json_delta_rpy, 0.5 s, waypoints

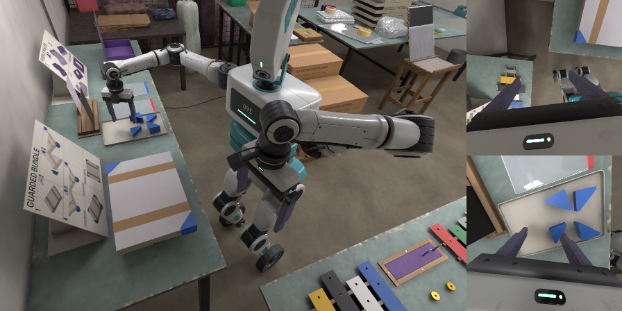R 430 -577 78, 0 0 -100, -77 63 0, 89. L 378 324 369, 0 0 -100, 0 -100 0, 128. Base. Camera 682 557 904, -47 -54 -70, -79 61 7

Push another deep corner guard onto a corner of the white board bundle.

{"right": {"position": {"x": 1.0, "y": 1.1, "z": -0.3}}, "left": {"position": {"x": -0.5, "y": -0.5, "z": 0.2}, "rotation": {"roll": 0.0, "pitch": -0.1, "yaw": 0.0}}, "base": {"forward": 0.0, "left": 0.0, "turn_left": -7.7}}
